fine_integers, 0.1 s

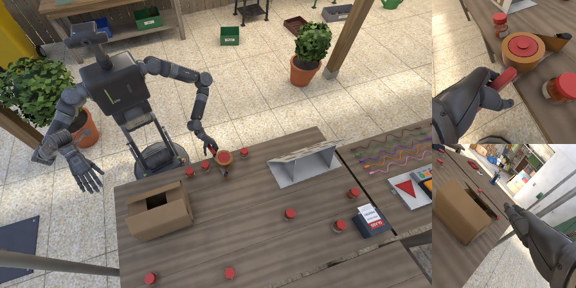R 466 -273 363, 24 4 -97, 96 12 25, 29, tips 55 104 75, 27 143 97, 5 153 102, -18 145 98, -40 123 86. L 441 308 -4, 37 -37 -85, -37 -90 23, 45, tips 19 -25 127, 23 -87 129, 3 -83 126, -16 -83 123, -32 -85 111. Base. Camera 1135 19 1281, -48 24 -84, 52 86 -5
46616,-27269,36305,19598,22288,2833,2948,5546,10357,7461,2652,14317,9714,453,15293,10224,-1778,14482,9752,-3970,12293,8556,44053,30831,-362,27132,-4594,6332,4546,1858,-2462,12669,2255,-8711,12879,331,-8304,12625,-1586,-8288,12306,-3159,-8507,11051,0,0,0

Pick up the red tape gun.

46625,-27266,36305,19594,22284,2834,2924,5585,10337,7458,2619,14389,9646,447,15295,10219,-1784,14478,9757,-3975,12293,8576,44054,30858,-337,27128,-4594,6337,625,2270,-5503,11694,2149,-7266,12928,481,-7110,12381,-1474,-6990,12154,-3220,-7297,11197,2,6,1
